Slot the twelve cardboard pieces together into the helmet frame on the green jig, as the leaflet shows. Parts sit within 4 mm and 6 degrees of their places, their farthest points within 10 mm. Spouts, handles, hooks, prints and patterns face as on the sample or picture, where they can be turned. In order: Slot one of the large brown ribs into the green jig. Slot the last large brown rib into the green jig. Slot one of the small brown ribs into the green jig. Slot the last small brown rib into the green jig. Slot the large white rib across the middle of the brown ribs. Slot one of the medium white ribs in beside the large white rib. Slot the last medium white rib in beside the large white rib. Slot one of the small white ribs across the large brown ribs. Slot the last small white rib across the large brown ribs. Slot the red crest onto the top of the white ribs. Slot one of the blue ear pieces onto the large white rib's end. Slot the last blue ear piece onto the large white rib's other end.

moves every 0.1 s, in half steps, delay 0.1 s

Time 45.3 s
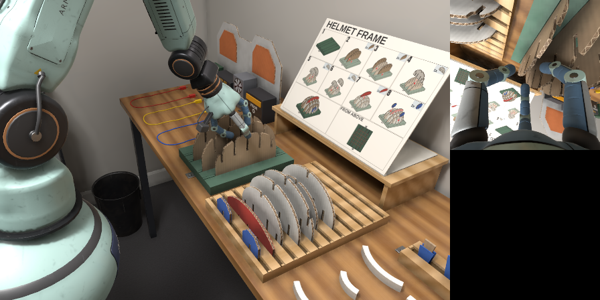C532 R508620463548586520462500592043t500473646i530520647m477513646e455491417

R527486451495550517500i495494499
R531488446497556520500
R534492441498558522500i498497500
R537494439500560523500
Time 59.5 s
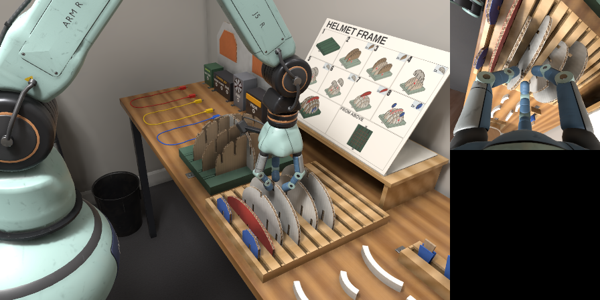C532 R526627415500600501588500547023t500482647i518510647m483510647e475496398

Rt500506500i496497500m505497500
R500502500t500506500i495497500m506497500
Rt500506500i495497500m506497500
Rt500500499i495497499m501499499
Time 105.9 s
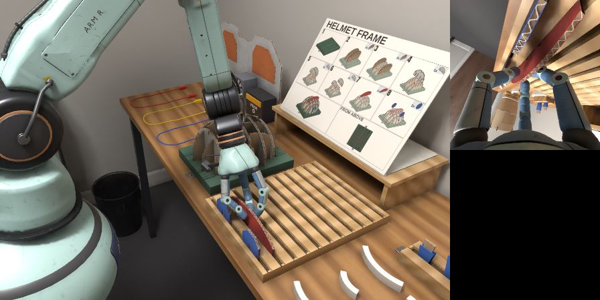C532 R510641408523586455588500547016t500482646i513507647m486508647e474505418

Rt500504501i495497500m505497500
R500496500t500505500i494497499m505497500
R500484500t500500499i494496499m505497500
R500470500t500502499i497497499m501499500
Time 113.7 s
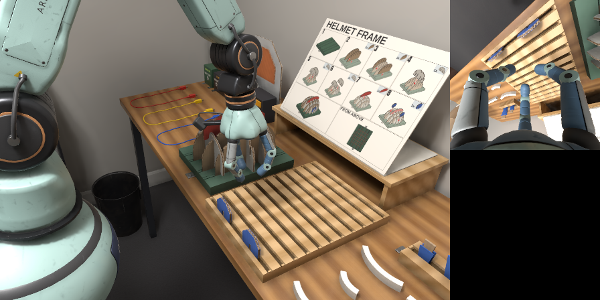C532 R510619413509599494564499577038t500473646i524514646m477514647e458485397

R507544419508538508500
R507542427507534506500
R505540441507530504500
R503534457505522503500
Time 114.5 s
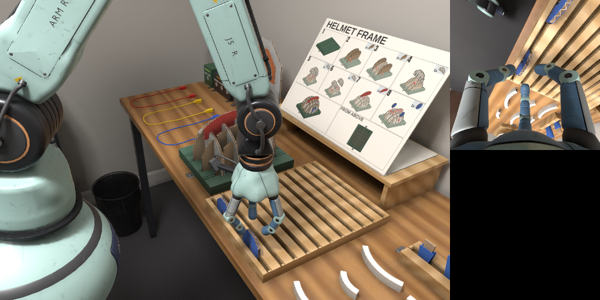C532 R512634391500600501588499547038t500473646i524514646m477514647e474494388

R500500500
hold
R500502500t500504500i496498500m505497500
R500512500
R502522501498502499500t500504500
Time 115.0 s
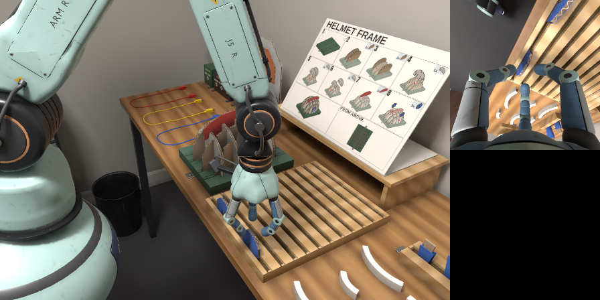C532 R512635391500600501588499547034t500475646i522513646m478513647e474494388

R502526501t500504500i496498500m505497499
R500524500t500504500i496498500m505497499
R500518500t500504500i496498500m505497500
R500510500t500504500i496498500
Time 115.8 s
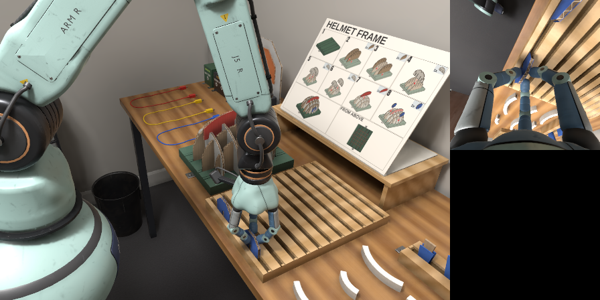C532 R512641391501600500589499546014t500485646i514508646m488507647e480498389

Rt500504500i496497500m505497500
R500498500t500499500i496498500m501500500
R500486500t500499500i495497500
R499472502i495497500m499500499
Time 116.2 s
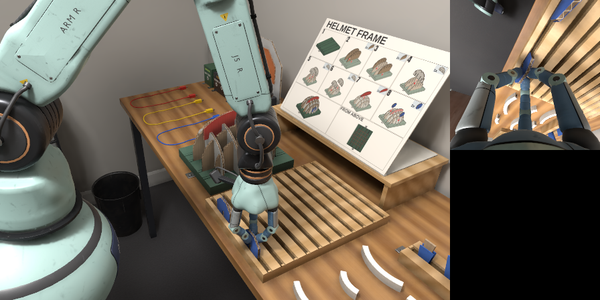C532 R512641391501600500589499546009t500486647i510506647m491506647e479498389

R499458504500498500500i495497500
R501448513500492500500t500506497i494496496m507495496
R503444536500476500500t500517491i482489486m520488487
R503450561499462502500t500525484i473484475m529483476
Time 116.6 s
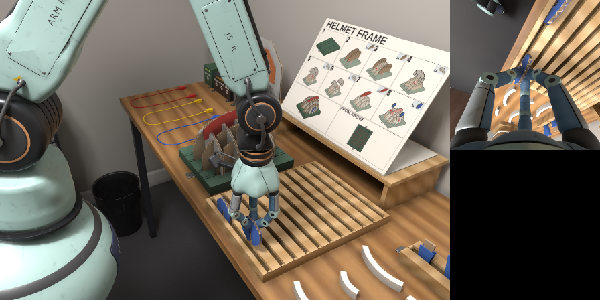C532 R512629395501600500584499554003t500486646i505504646m493504645e470491390

R503458575499454502500t500527483i472483473m530482473
R505466582500450500500t500525484i471483473m529483474
R505472584500448500500i472483473
R503474583499446502500
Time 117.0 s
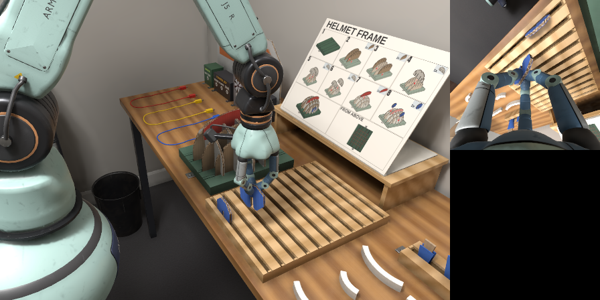C532 R513622410500600500563500578000t500488645i504504645m494504645e465489394

R502478585501446502500
R502482585501446502500
R504482586501446502500
R503484583502448501500
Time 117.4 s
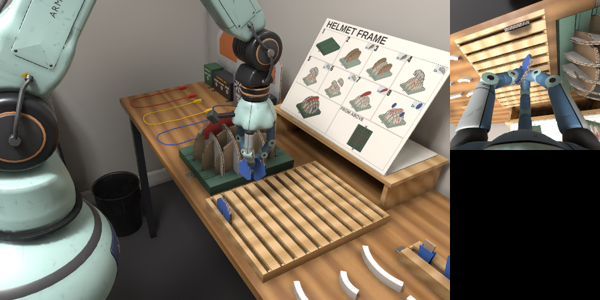C532 R513617431499600499521501598000t500488645i505503645m495504645e463490403

R502484587502446501500
R502486585502446501500
R503488582502448501500
R504488578502452501500
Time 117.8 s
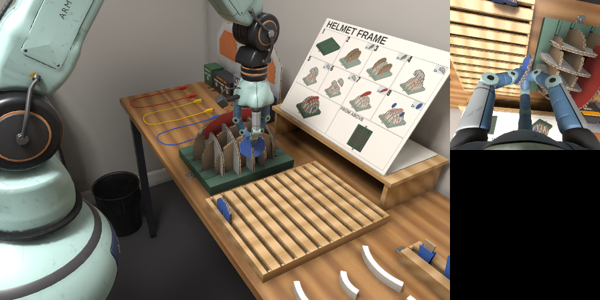C532 R513614448499600500484500599000t500488645i505503645m495504645e464492408

R504492563500462500500
R504494549500470500500
R501496535502476501500
R502496525502484501500
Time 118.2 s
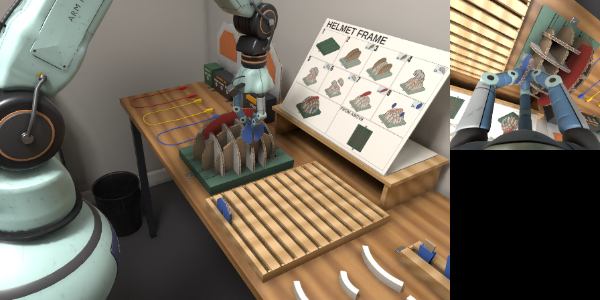C532 R514612461499600499458500591000t500488645i505503645m495504645e465495415

R501498513
R501500502500498500500
R500500500
hold
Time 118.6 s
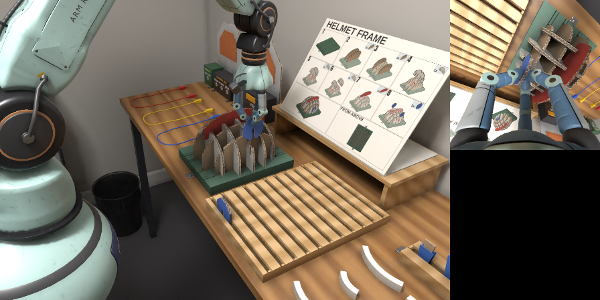C532 R514612463499600500453500588000t500488645i505503645m495504645e465496416

hold
R500502500501500504500
R500504500502502509500
R502506501504502509500
R502506501502502509500
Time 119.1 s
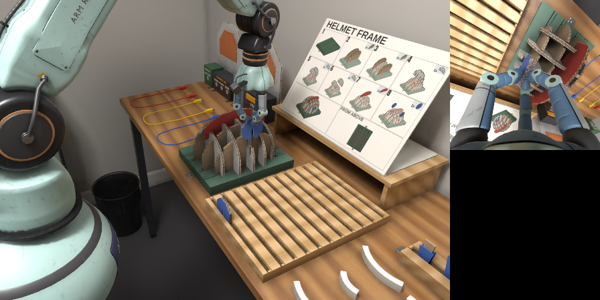C532 R514612463496600500453498588000t500488645i505503645m495504645e466497416

R500508500500502506500
R498512499
R500514500
R500518500
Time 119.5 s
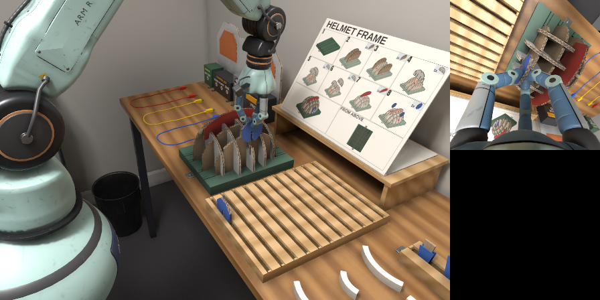C532 R514614463491600501454495589000t500488645i505503645m495504645e468499417

R500522500
R500524500
R500526500
R500526500
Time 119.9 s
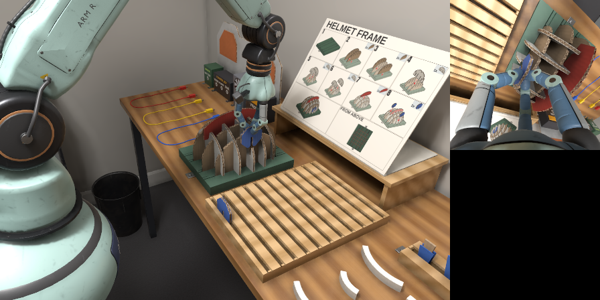C532 R514618463491600501454495589000t500488645i505503645m495504645e469501418

R500520500
R498516499
R498512499
hold
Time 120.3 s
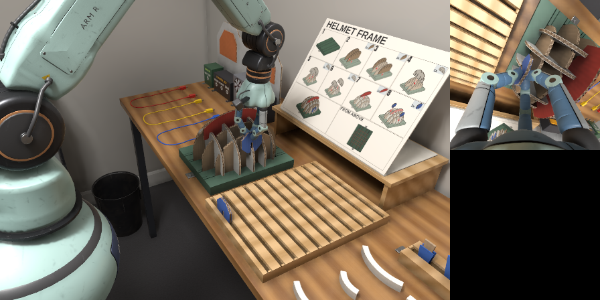C532 R514622463491600501454495589000t500488645i504503645m495504645e471503419

hold
R500502500
Rt500519489i478486481m522487482
Rt500507497i492495495m508495495
Rt500499500i501500500m499500500
Rt500497500i502501500m497501500
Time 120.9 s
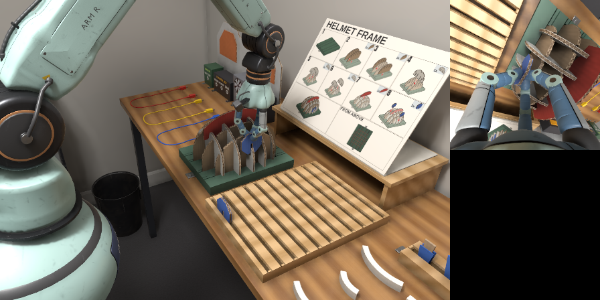C532 R514623463491600501454495589002t500487646i505504646m494504645e471503420

Rt500495500i504502500m496502500
Rt500494500i508504500m493503500
Rt500494500i510505500m493504501
Rt500499501i508504501
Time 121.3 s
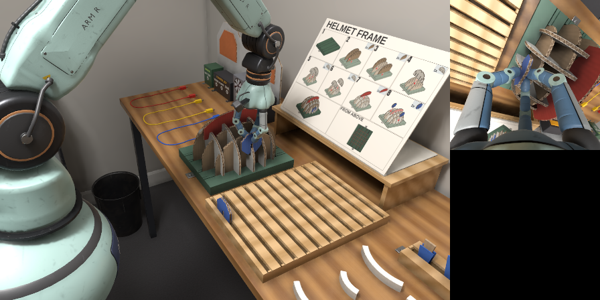C532 R514623463491600501454495589013t500481646i510507646m489507645e471503420

Ri504502501
R499494502m498501501
R499486502
R500476500
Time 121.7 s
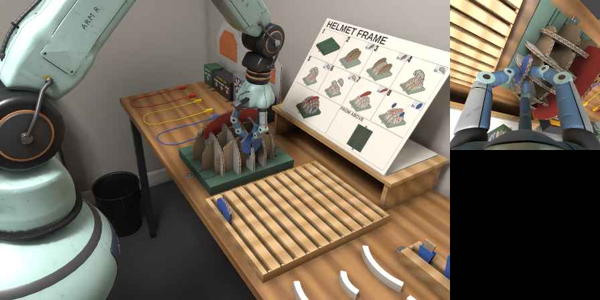C532 R514622464491600501454495589021t500481647i516510647m485509646e471503420

R500472500
R501478496501498496500
R504486491502498492500
R505494489501500490500
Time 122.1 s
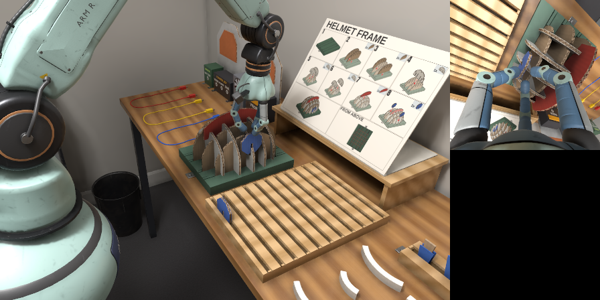C532 R514617463494600502453495588021t500481647i516510647m485509646e469500418

R505498489501500490500
hold
hold
R500500500
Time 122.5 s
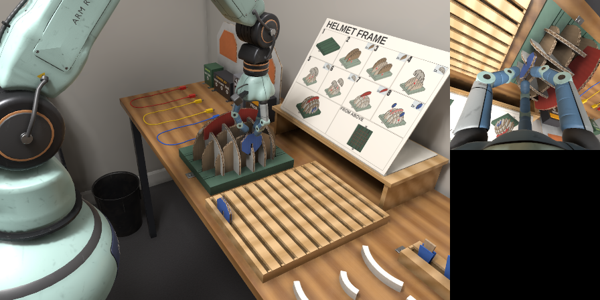C532 R515617461499600502453497588021t500481647i516510647m485509646e467498416

hold
Rt500502500i499499500m500499500
R501500498t500508497i491495496m508495496
R501502498499500498500t500503500i497498500m503498500
R501504498t500509496i488493494m512493494
Rt500498501i502501501m498501501
R500504500t500498501i503501502m498502502
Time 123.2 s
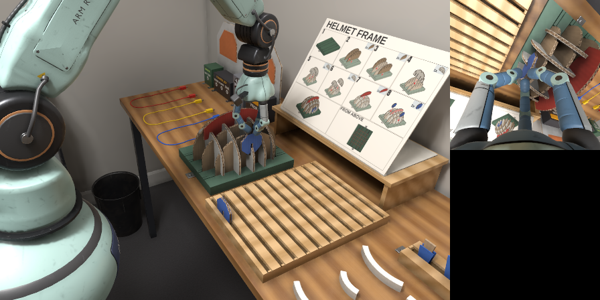C532 R515617461500600502453498588009t500487646i511506645m489506645e467498416

R500504500
R500508500m497502502
R499514502
R499522502
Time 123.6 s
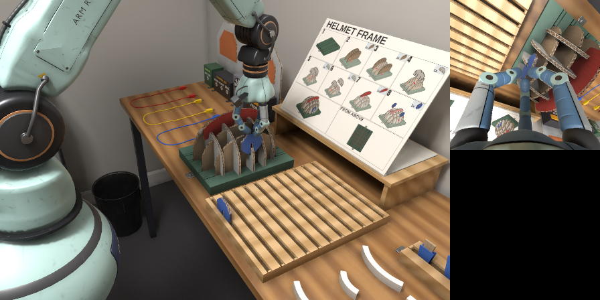C532 R515618461500600502453498588013t500485646i512507646m488507646e467498417

R499524502
R500524500
R500526500i502501501
R500528500m498500501
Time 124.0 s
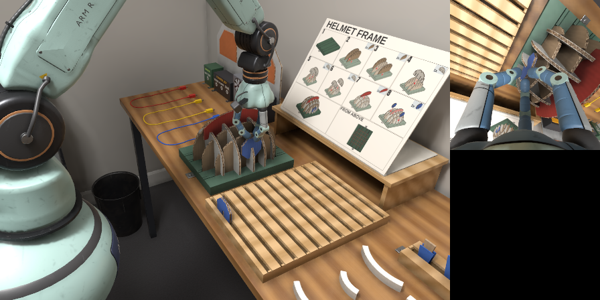C532 R515622461500600502453498588013t500485646i512507646m488507646e469500418

R498528501i502501501m498500501
R500526500
R500520500
R500512500i503502501m498501501
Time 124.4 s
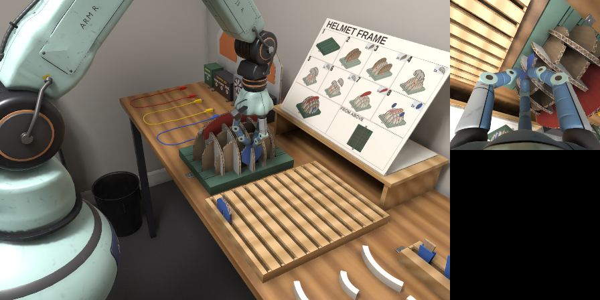C532 R515627461500600502453498588013t500485647i512507646m488507646e470502419

hold
hold
R500492500t500488500i515508501m486508501
R499476498i517510501m484509501
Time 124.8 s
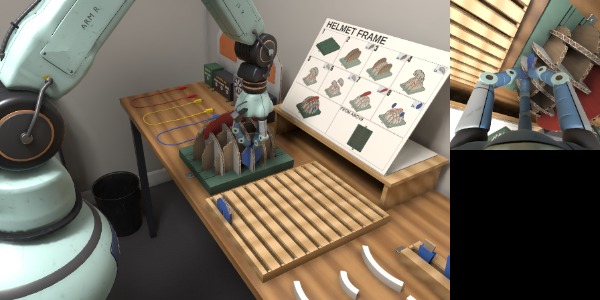C532 R515627461500600502453498588018t500483647i515509647m485508647e471502419

R497460495500504500500i511506500m488507500
R495454488500514500500i502502500m497502500
R487462470499532502500i498499500
R481476454499548502500m502499500
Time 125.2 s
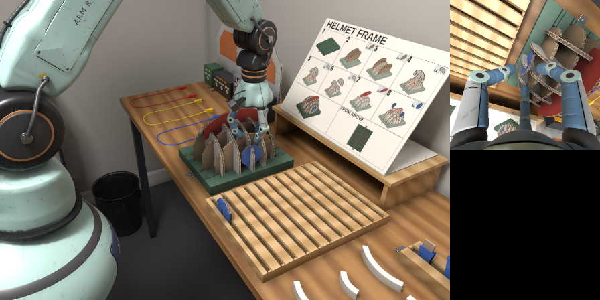C532 R514619459500600502460498592041t500473647i526515647m474515647e467498417

R478490443499558502500i498499500m502499500
R474502440500560500500
R476510440498560499500
R476514440498562501500
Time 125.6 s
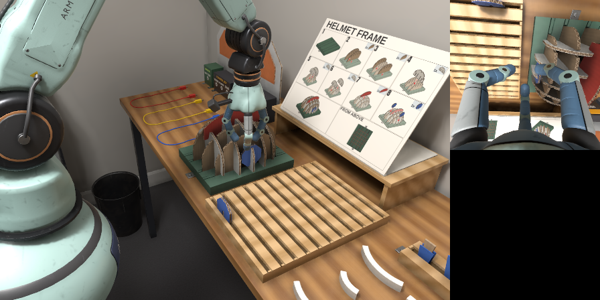C532 R509618446500600502503498600038t500473647i523514647m476514647e463492410

R476518440498562501500
R476520440500560500500
R475524438500562500500
R474528440498560501500
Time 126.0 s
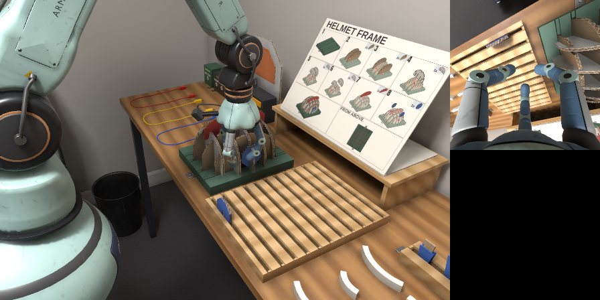C532 R503623431500600502554499584038t500473647i523514647m477514647e462489404

R477532444498556501500
R478532449500554500500
R482530458500544500500
R485528469500532500500
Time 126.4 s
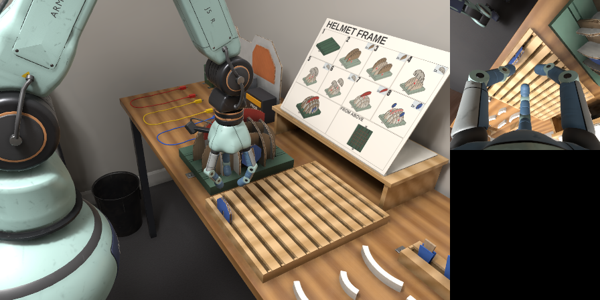C532 R499629421500600501581499559038t500473647i523514647m477514647e463489402

R491526481500520500500
R495522488500512500500
R499514496500506500500
hold
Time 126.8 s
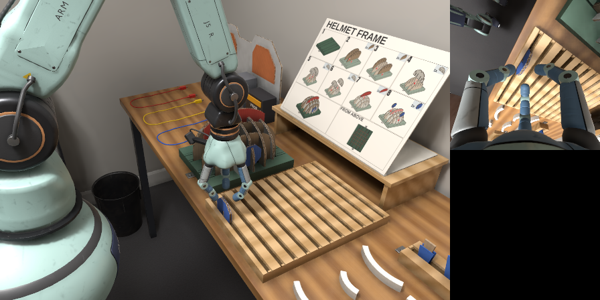C532 R497634417500600501588500547038t500473647i523514647m477514647e467491401

R500500500
hold
R500502500t500505500i496497500m505497500
R500512500498500499500
R499522502t500505500i495497500m505497500
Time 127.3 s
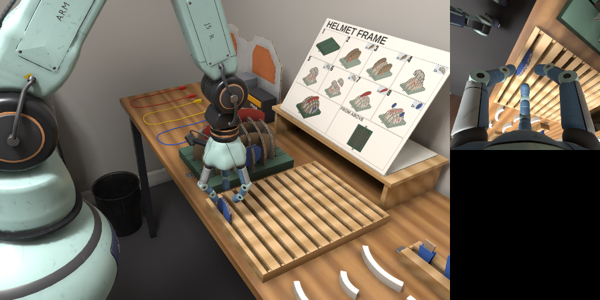C532 R497635417500600501588499547034t500475647i522513647m478513647e467492402

R499526502t500505500i495497500m505497500
R500524500t500505500i495497500m505497500
R500518500t500505500i495497500m505497500
R500510500t500505500i495497500m505497500
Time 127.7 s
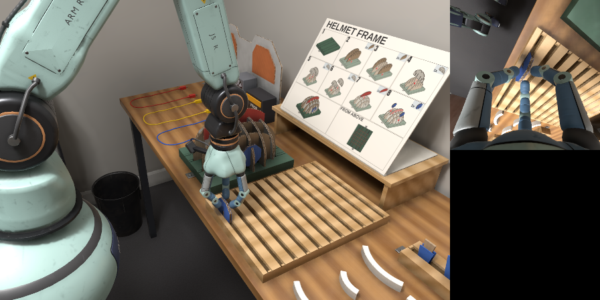C532 R497640417500600500588500547021t500481647i516509647m484509647e471495404

Rt500505500i495497500m505497500
R500502500t500505500i495497499m505497499
Rt500505500i495497499m506497499
Rt500500499i495497500m505497500
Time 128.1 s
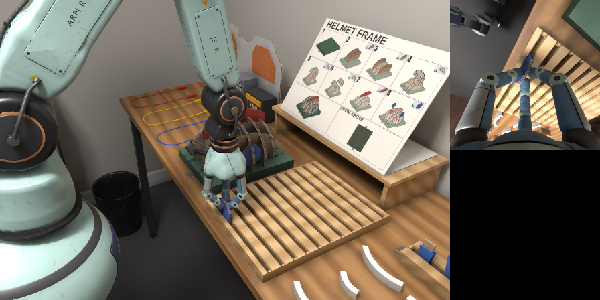C532 R497641417500600500588500547010t500486647i511506647m489506647e472496404

Rt500499500m500499500
R500498500i495497499
R500486500t500501500i498498499m502498499
R500470500t500512494i487492491m515491491
